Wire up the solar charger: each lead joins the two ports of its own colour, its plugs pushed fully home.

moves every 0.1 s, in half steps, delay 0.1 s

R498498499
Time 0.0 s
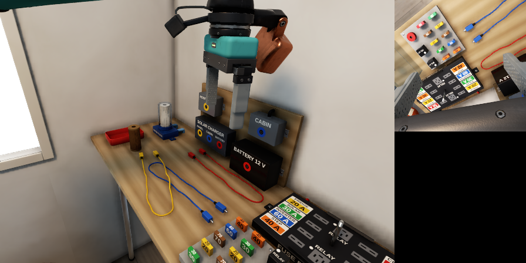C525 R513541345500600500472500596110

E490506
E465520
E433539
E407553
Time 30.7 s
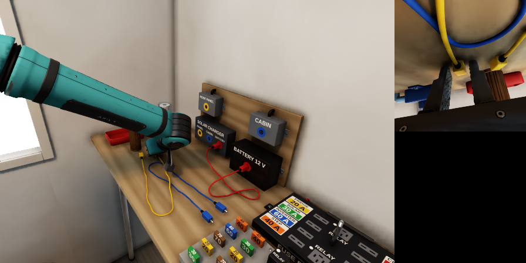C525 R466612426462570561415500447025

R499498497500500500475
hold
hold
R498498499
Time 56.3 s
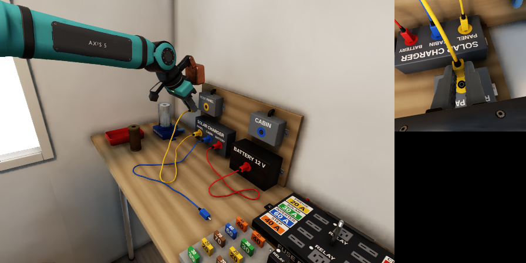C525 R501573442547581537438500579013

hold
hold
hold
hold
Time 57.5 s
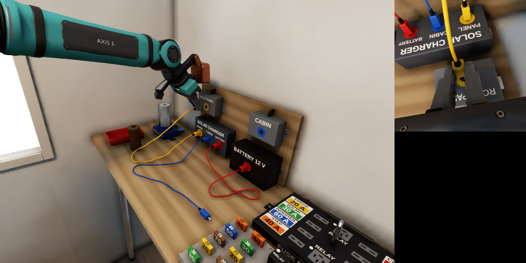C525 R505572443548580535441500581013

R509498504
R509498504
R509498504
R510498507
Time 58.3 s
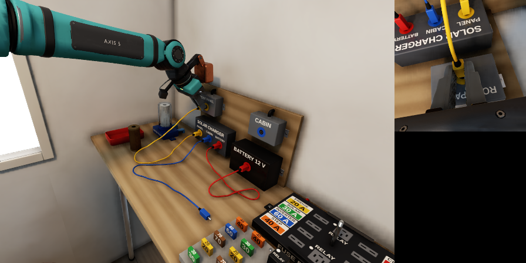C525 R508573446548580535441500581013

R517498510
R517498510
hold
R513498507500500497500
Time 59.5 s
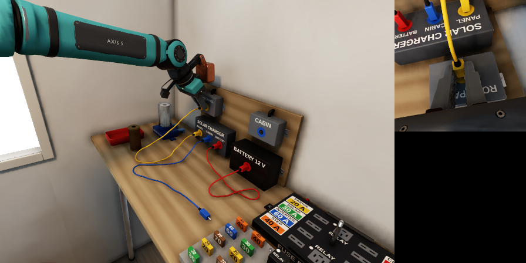C525 R509573446548581535441500581013

hold
hold
hold
R490494490500504500500
R475490480501512498500
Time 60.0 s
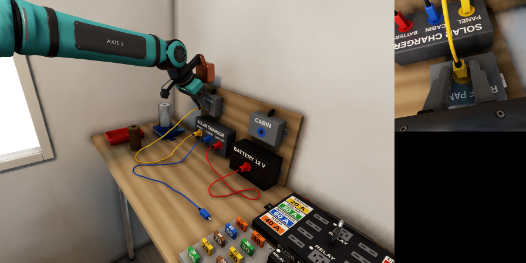C525 R509573446548581534441500581026

R455484463501522498500
R433480446500532500500
R425482432500540500503
R431486425500544500500
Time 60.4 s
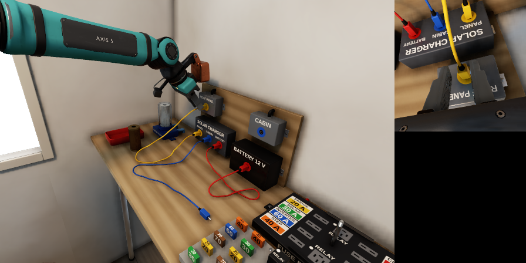C525 R503571442551580530449500586026

R445496418500546500506
R463504414500548500500
R479514412500548500504
R492522410500548500500
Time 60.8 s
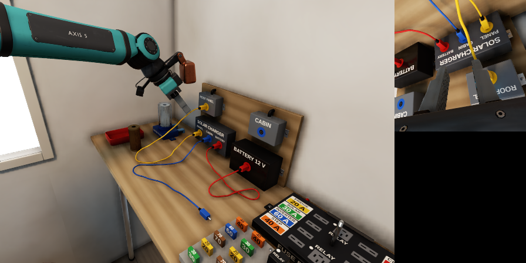C525 R493570429557580516472500596032

R503528409498548500505
R509530408498548500500
R513534409498548500505
R515534410500548500500
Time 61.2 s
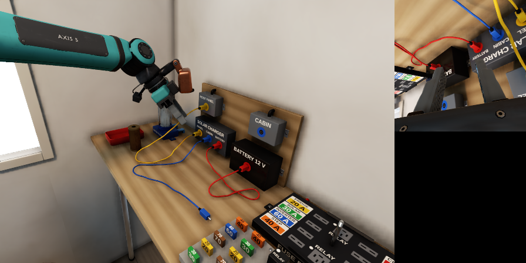C525 R493575415560580501499500600041

R517536409500548502504
R517534407500548500500
R515536409498548500505
R515536409498548501500
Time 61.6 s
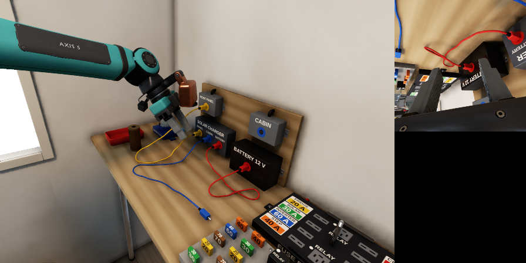C525 R496580400557581485525500597050

R516534410498548501505
R516536409500548500500
R515536408500548500505
R514536409500548500500
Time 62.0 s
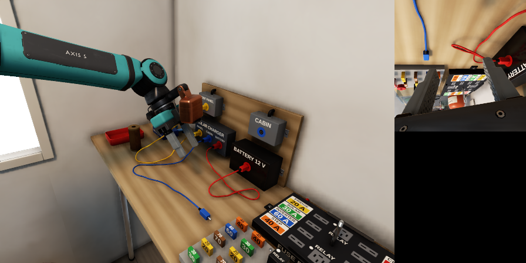C525 R499587386551581470550500586060

R514534411498548501504
R513532416498546501500
R511528426499540501500
R508522441499530499500
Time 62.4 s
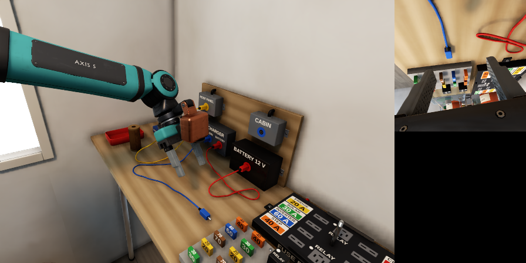C525 R501593372541581458571500570069

R506514460498520499500
hold
hold
hold
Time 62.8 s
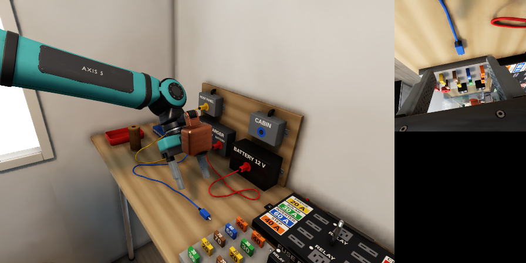C525 R503596364535581452580500559069

hold
R507510488500500500481
R515526476502498501460
R524546463502498501460
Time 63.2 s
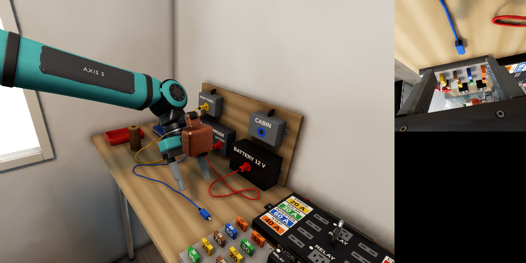C525 R503597363535581452581500559056

R529560457502496501479
R527562460
R521556468
R513546480
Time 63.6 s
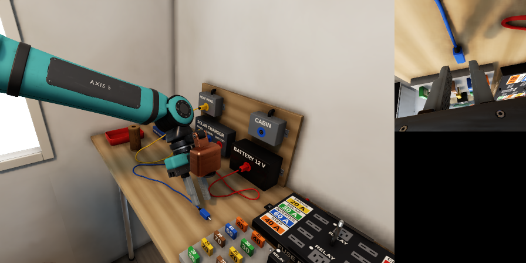C525 R508606357535581453580501560024

R507536488
R503524492
hold
hold
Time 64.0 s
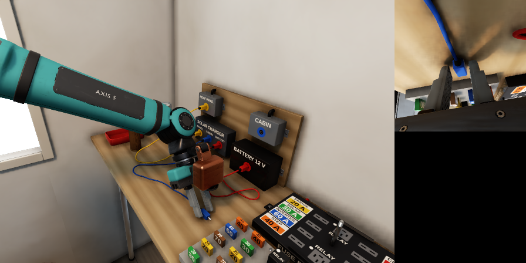C525 R509612355535581453580501561024

hold
R498496499501500498476
hold
hold
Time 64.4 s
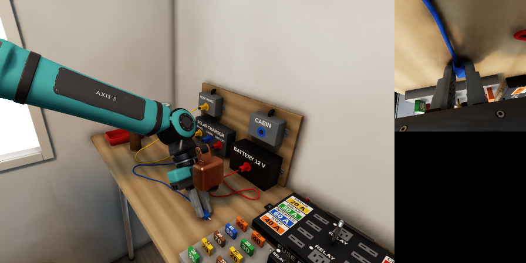C525 R509612355535581453580500560013

hold
R498494499
R498476499500496500500
R498456499500490500500
R498444499500486500500
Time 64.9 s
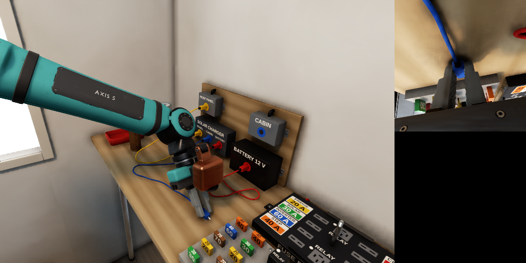C525 R509612355536581454579500561013

R498444499500486500500
R500460500
R500476500
hold
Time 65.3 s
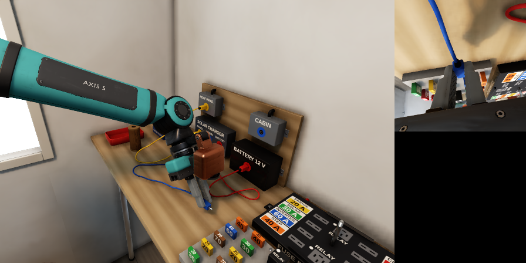C525 R509603355539581456575500566013

hold
hold
R496488504499492499500
R496478510499482499500
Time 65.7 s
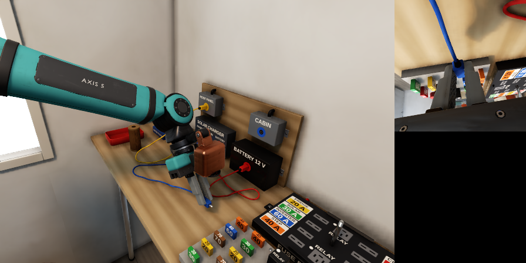C525 R510602355539581457574500567013

R498464520500472500500
R501454525500462500500
R506448530500456500500
R510448533500452500500
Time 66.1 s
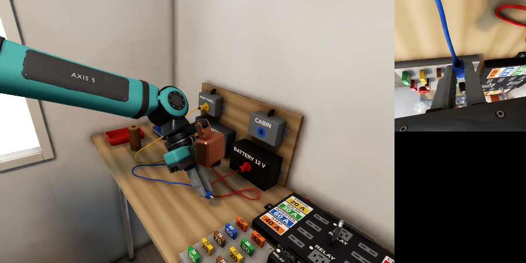C525 R510597358545581463563501578013

R517450535502452499500
R521452536502452499500
R526454538501452497500
R531458538499452498500
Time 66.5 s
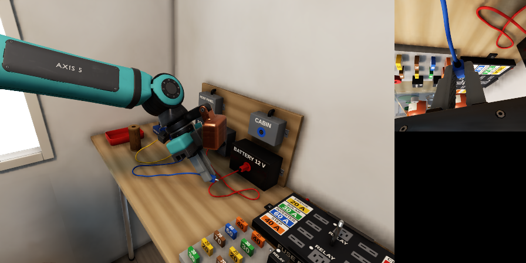C525 R513589364554581476540500592013

R534462538499450498500
R539464538502450499500
R542466539502450500500
R545470541502452500500
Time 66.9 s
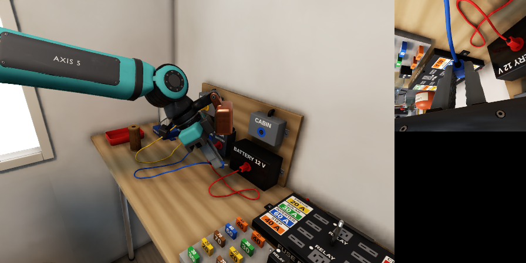C525 R518584370558581492513501599013

R548470541500452498500
R549472541500452498500
R551472540500450498500
R552474542500450498500
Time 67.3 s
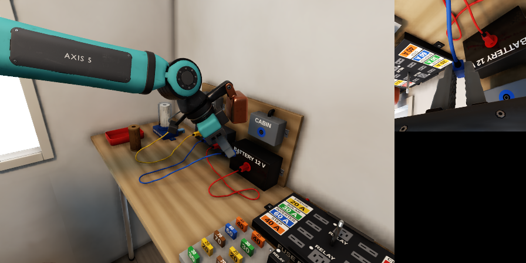C525 R526579377558581508486501599013

R554474542500450498500
R553474544502452499500
R552474546502452501500
R549476545502456501500
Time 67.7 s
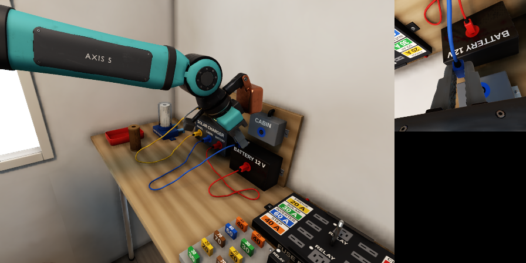C525 R535576384554581523460501592013

R540482541500464500500
R530486533501472498500
R518490521
R509494508
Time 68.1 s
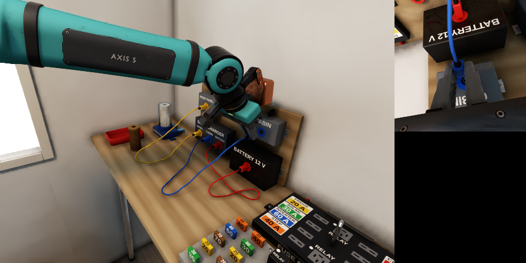C525 R542573390548581534442500582013

hold
hold
hold
R502498501499500502500
R506498502
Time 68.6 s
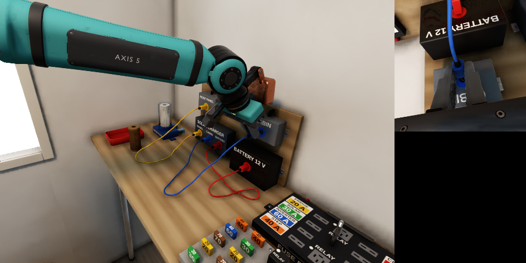C525 R543573391548580535441500581013

R509498504
R509498504499500502500
R508498506
R510498507
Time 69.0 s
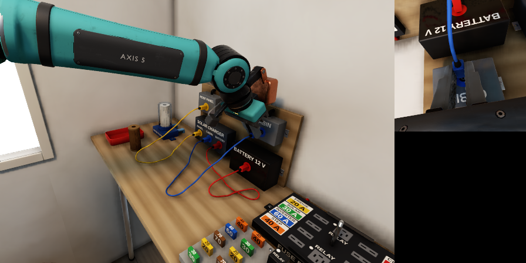C525 R544573392547581534441500581013

R511498508
R511496508
R513496509
R515498511
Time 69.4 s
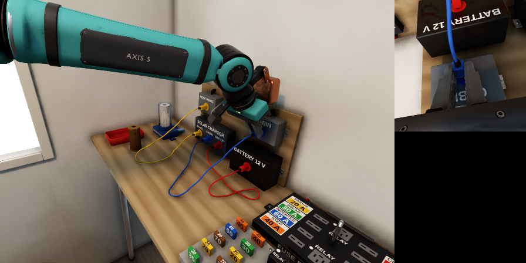C525 R546573393547582534441500581013

R516498512
R515498511
R513498509
R511498508
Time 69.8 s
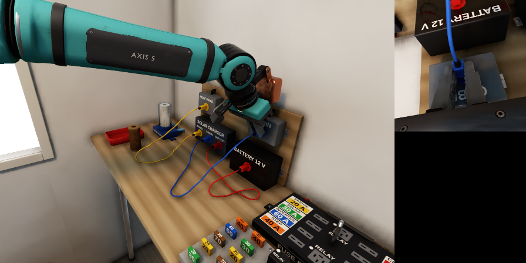C525 R547573394546582534441500581013

R508498506
R503498502
R500498500
R497498498
hold
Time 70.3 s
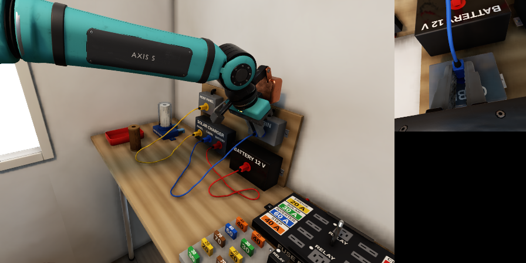C525 R547573394546582534441500581013

hold
hold
R497498498500500500513
hold
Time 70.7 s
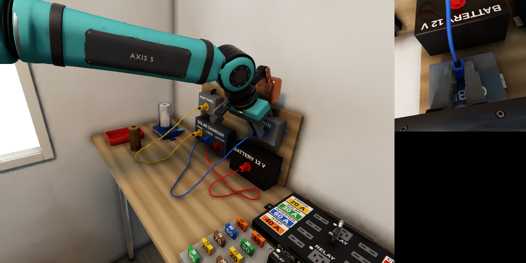C525 R547573394547581534441500581013

hold
hold
R489492495
R473482485
R447468478501500498511
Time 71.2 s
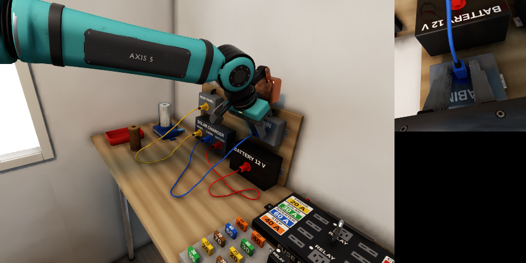C525 R547573394547582534441500581026

R416456476502500497500
R392452488505500494526
R376456506506500492500
R373462524507500490517
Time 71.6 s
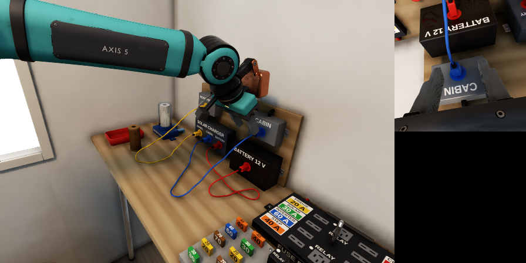C525 R536567391548580535441500581055

R375468535507500490500
R389474533506500492507
R413480528505500494500
R441486519
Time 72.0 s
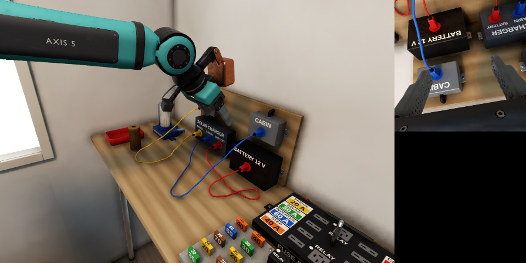C525 R516562395553576538441501581079

hold
hold
R494496501
hold
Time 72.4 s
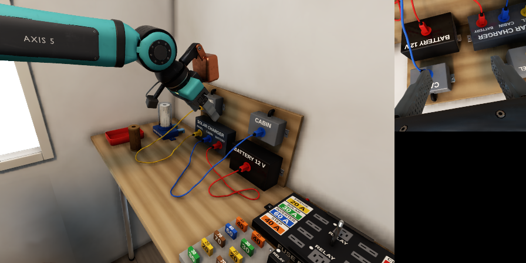C525 R509560398554575539441501581079

hold
hold
hold
hold
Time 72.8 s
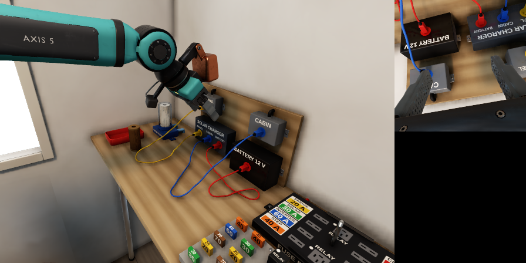C525 R509560398554575539441501581079

hold
hold
hold
hold
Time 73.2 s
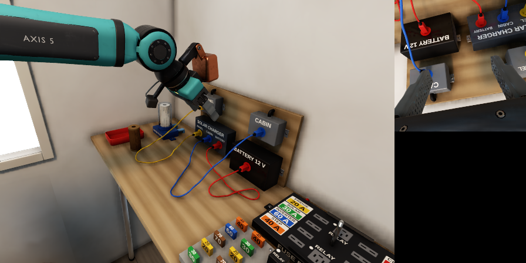C525 R509560398554575539441501581079

done
